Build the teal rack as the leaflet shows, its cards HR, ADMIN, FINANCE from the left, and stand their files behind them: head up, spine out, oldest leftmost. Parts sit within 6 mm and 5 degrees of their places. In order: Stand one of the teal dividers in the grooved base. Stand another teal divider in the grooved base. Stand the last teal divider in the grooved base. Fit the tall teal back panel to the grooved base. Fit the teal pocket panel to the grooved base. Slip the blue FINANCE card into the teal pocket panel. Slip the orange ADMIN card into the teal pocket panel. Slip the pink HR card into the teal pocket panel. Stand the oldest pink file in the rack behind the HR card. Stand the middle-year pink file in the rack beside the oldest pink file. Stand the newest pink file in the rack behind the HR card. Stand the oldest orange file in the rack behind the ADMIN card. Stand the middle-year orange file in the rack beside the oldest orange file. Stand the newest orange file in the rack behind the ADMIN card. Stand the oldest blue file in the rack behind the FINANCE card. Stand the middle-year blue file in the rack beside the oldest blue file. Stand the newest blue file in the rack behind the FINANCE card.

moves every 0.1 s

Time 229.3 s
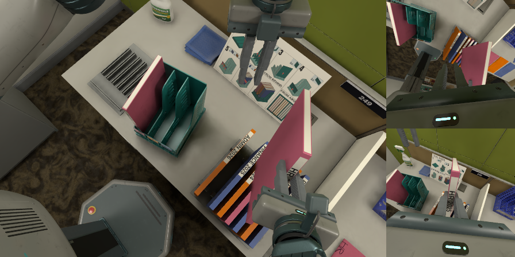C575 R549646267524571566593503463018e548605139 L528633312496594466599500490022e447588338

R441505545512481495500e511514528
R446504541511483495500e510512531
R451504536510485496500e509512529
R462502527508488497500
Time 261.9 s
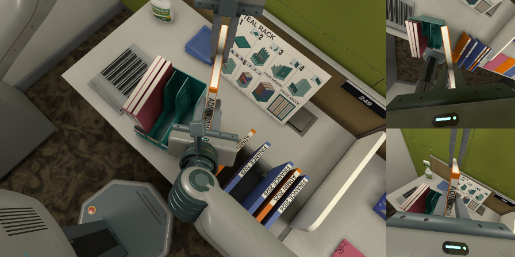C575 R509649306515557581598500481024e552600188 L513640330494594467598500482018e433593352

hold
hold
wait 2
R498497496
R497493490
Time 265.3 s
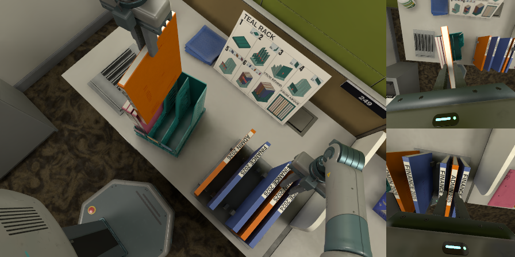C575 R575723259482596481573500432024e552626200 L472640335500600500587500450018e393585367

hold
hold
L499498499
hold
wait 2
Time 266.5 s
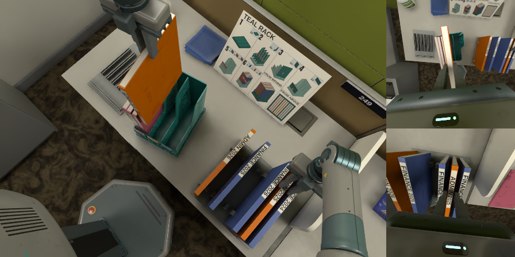C575 R575726259482597481573500431024e552627201 L471642335501600501587500450018e393586368

R499532499 L497548500e505524506
R499532499 L496560501500500502500e505529507
R499524500 L496565502e504532507
R499513499 L496567502e504536507
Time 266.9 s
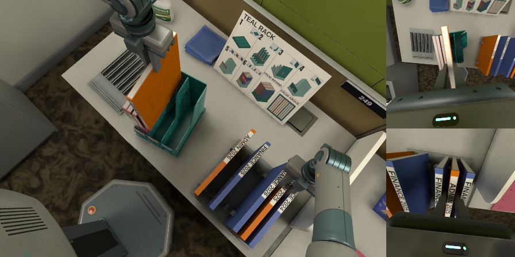C575 R575736259482596481572500431024e550634203 L471661336500600501587501451018e393595370

L496568501500500502500e505536506
R499501498 L497568500e508535504
L498567499501500502500
L499562498501500502500
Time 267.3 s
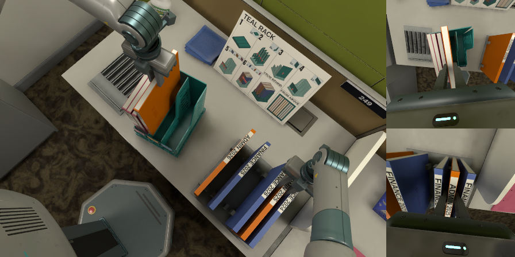C575 R575738259482597481572500431024e550635204 L470688337499600502587502451018e395607372

R499499499 L499555498
L499546498
L498538499
L496528500
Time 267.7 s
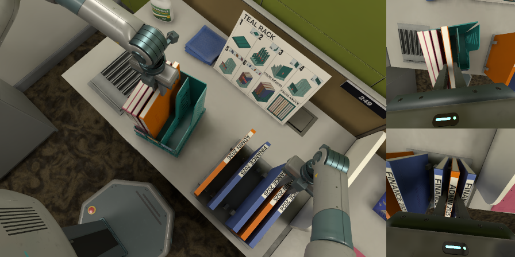C575 R575738259482597481572500431024e550635204 L470704336498600502587503451018e397617372

L496519501500500500500
L496510501500500500500
L497503500
hold
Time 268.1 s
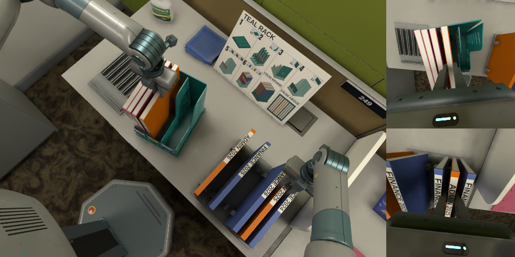C575 R575738259482597481572500431024e550635204 L470708337499600501587502451018e396620372

hold
R499499499500500500476 L499500499501500501515
L499500499501500501504
hold
L499499499500500500500
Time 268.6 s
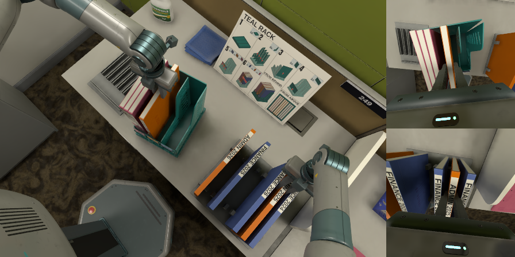C575 R575738259482597481572500431018e550635204 L470708337498600502587503451022e397620372

L499499499
hold
hold
hold
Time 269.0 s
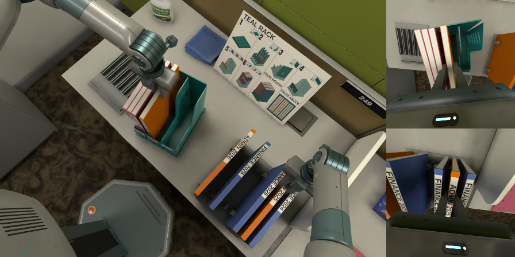C575 R575738259482597481572500431018e550635204 L470708337498600501587502451022e397620372

hold
hold
L500499499
hold
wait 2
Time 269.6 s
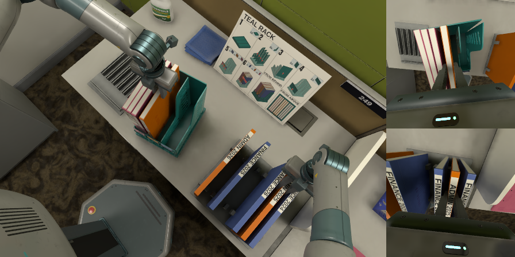C575 R575738259482597481573500431018e550635204 L470708337498600501587502451022e397620372

R499490499 L499491499
R499480499501500499500 L500482499
R497461498504500496500 L507467497499498500500
R495445495507500494500 L515455494497497501500e516477495
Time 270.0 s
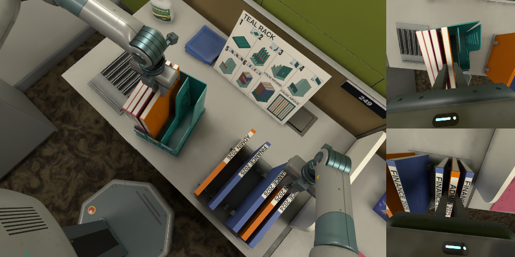C575 R575733259484597483572500431018e551631200 L471704337498600501587502451022e397618372

R494432494510500491500 L526447490495495502500e525472492
R494428492512500489500 L533444488494494503500
R494427493513500488500e503452448 L538443487493493503500
R494427493513500488500e500458452 L539443488493493503500
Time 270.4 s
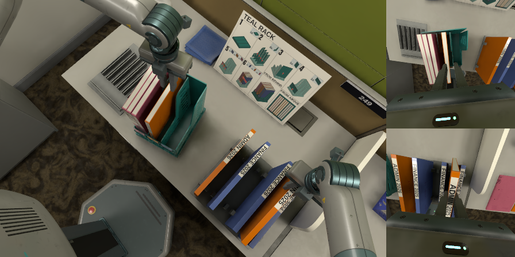C575 R574711257499600497572499431018e555614181 L481686334495600495590502457022e405609369

R492426494513500489500e496460453 L539443488493493502500
R492426494512500490500 L539443488493493502500
R492426495512500490500 L538444487493493502500
R493426495511500490500 L539443487493493502500
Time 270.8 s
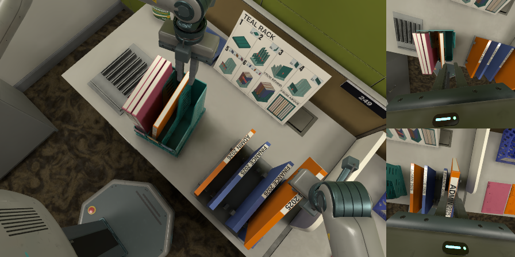C575 R572687256512598512572500431018e553602164 L495667330493599486593501464022e417601363

R494426495511500490500e490474467 L539443487492493502500
R494426495511500490500e489475469 L539443488492493501500
R494426495511500490500e488476469 L539443488493492501500
R492427496511499490500 L538444488493493501500
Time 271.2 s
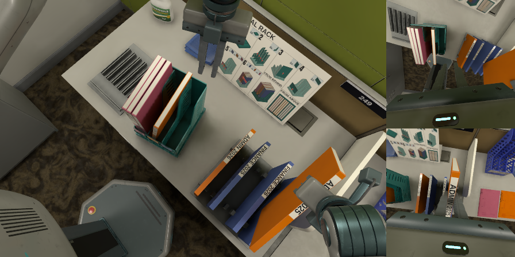C575 R571664254524594525572500431018e549593152 L508648326492597476596501472022e429594355

R488435501511498490500 L536446489493493501500
R481447507511496491500 L533451489493494501500
R469467520512491492500 L526466490495495500500
R457484533512487493500e501499503 L517483490497496500500
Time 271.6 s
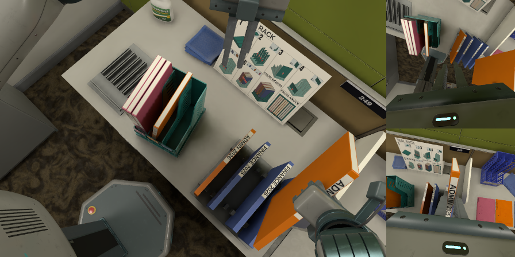C575 R566645256533586538575501434018e546589145 L521632322493594468598501479022e442588343

R447497542513484493500e504502513 L508499492
R441502547513482493500e507505518 L501507494
R439505547513481493500e508508524 L498508497
R438506547513481494500e509510530
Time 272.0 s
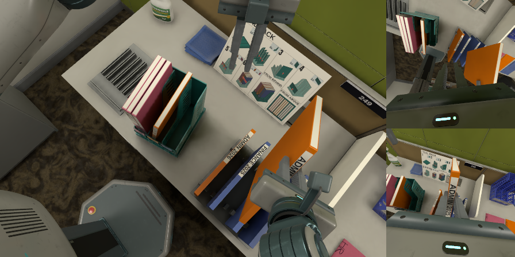C575 R548646270531576557587503450018e548590149 L523633320493594467598500481022e444588341

R438506546513481494500e510513534
R439506545513481494500e511516536
R443505542512482494500e510518538
R448504538510484495500e509518537
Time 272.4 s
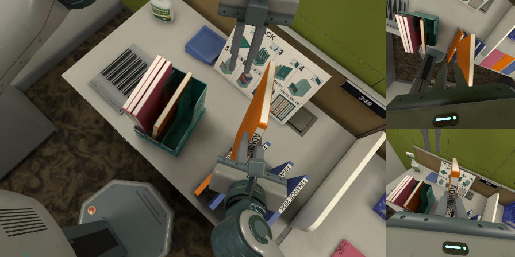C575 R529648286522564573595502470018e551595160 L523633319493594467598500481022e444588341

R460503529508488496500e506516530
R472501520506492498500e504511520
R484499510e502508511
R491498504502498499500
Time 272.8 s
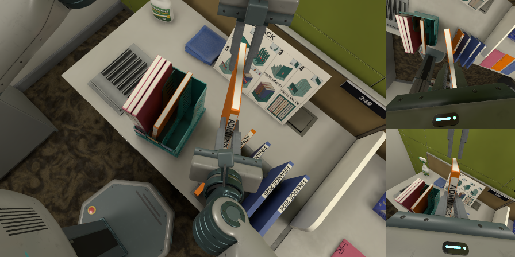C575 R519650294515558580598501481018e553598169 L523633320493594467598500481022e444589341

hold
hold
hold
R499498500502500500500
hold
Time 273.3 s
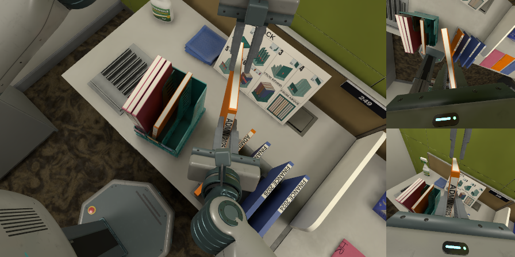C575 R518650294515558580598500481018e553599169 L523633320493594467598500481022e444589341

L496499500
L496499500
L496499501
hold
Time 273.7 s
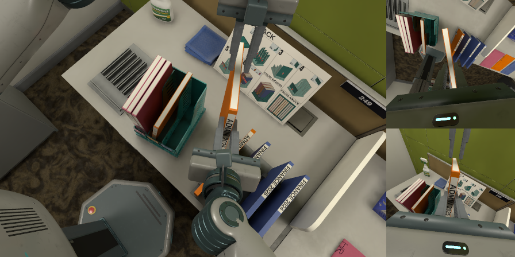C575 R518650294515558580598501481018e553599169 L523633320493594467598500481022e443589342

R498497500502500499500
hold
hold
L498506496500500500508
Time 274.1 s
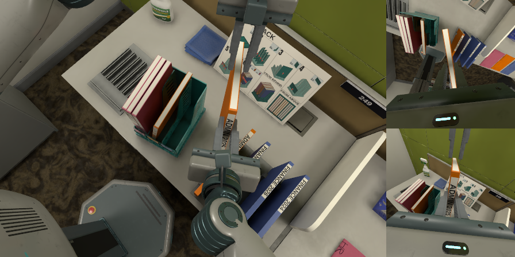C575 R518650294515557581598500481018e553600169 L523633320493594467598500481022e443589342

L498513493
L497517492
L497515493
L497509495
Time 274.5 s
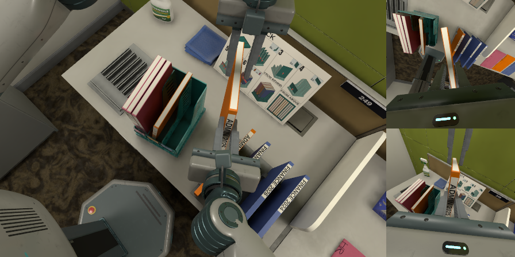C575 R518650294515557581598500481018e553600169 L523638318493594467598500481030e443591343

hold
hold
hold
hold
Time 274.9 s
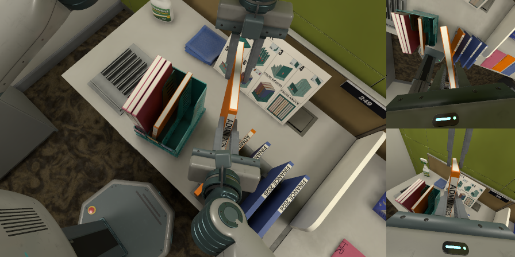C575 R518650294515557581598500481018e553600169 L523639317493594467598500481030e443592343

L497499500499500500470
hold
hold
hold
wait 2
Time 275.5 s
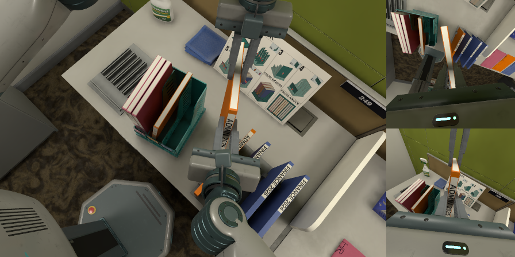C575 R518650294515557580598500481018e553600169 L522639317493594466598500481018e443592344

hold
R498498500500500500514
R498498500500500500506
hold
hold
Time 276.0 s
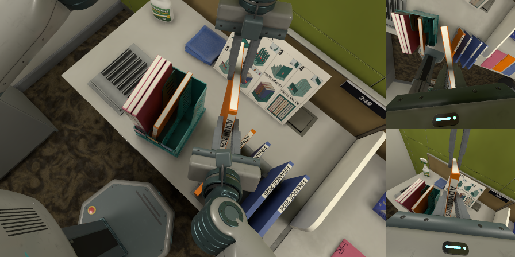C575 R518649294515558580598500481024e553599169 L523640317493594467598500481018e443592344

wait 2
R498499499
R497495493
R495489486
R493480474
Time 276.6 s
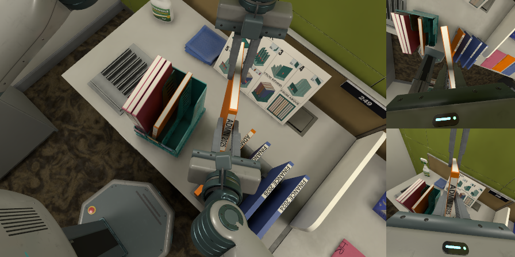C575 R518648292515557580598500481024e553599167 L523640317493594467598500481018e443592344

R491475465e492484466 L496497499500500500500
R493480466498501500500 L490494501501502499500
R496491475495502501500 L480490505503504499500
R502511489490504502500 L464484511506507498500e474485517
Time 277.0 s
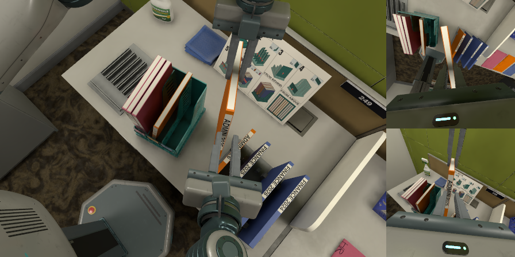C575 R517642282516559579598500480024e550594157 L520639318493595469598500480018e441591345

R507528501486506504500 L449481517509510497500e461479524
R510541508482508505500 L437482521511512496500
R512547509480510505500 L431488522512513496500
R513549508479510506500e502497548 L429496521512514496500
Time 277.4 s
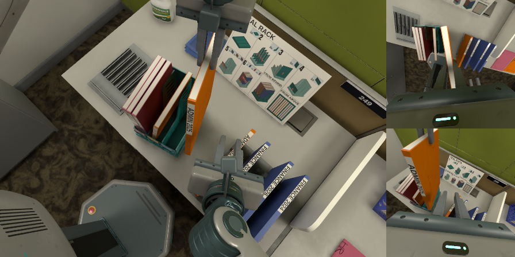C575 R520651282518571569596501474024e551592167 L505634323495598481595499469018e424584355

R514550507479510506500e501498548 L430503520512514496500
R514549506479510507500e499501550 L434510519511513496500
R513549506479510508500e499506549 L442513518509511496500
R513548507480511508500e498509549 L456513514505507498500
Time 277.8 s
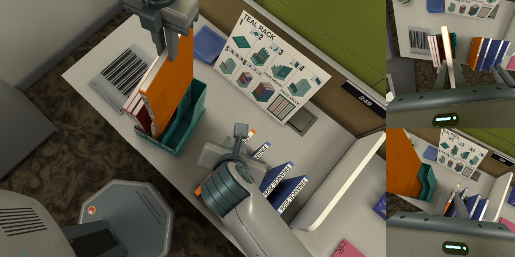C575 R525671285518588544592501461024e551592182 L481637331500600498588499453018e403584364

R513549507480510509500 L471510510502504500500
R513548507481510509500 L485505505
R513548506481510510500
R513547506482510511500
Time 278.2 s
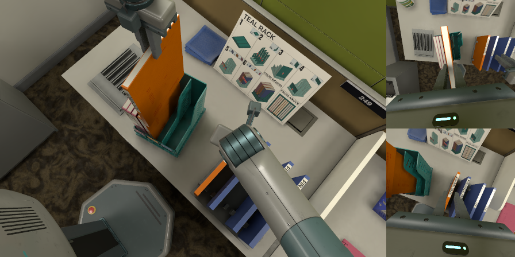C575 R530687288511597521587500450024e550597197 L474640334500600499587500450018e397586367

R512546507482510512500
R511546507482510512500
R510545507483510512500
R510545508483510512500
